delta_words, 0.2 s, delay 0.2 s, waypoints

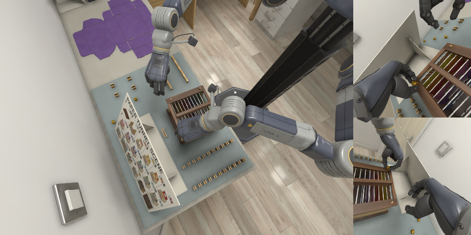R -63 577 326, -3 99 -16, -26 -16 -95, 28, tips 15 26 125, 24 68 126, 7 68 125, -10 40 66, -21 39 60. L 31 633 162, -2 100 -3, 99 2 13, 10, tips 15 -34 124, 24 -59 125, 6 -59 125, -10 -43 56, -22 -42 51. Base. Camera 813, -1 94 33, 100 1 0

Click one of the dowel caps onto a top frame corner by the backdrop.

R right 1 up 1 away 1 ccw 1 open 1t500500500i500501500m500501500r500500500l501500499 L down 4 close 10t503473489i498513495m499513494r500500500l501501501 B501500500
